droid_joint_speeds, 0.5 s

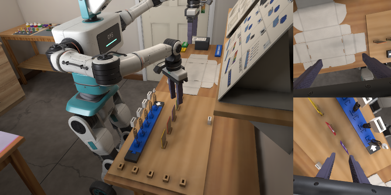R joints 96 23 -96 92 -86 81 19, 484 -58 136, 5 7 -100, -76 65 0, 44. L joints 122 58 -106 90 -73 102 -149, 466 362 284, 0 0 -100, 0 -100 0, 128. Torso joints 360. Base. Camera 692 -838 700, -35 75 -56, 93 37 -8

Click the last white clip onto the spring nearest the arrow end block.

[-0.15, -0.24, -0.07, -0.52, -0.17, -0.18, 0.47, 0.65, 0.00, 0.00, 0.00, 0.00, 0.00, 0.00, 0.00, 0.00, 0.000, 0.000, 0.000, 0.000]
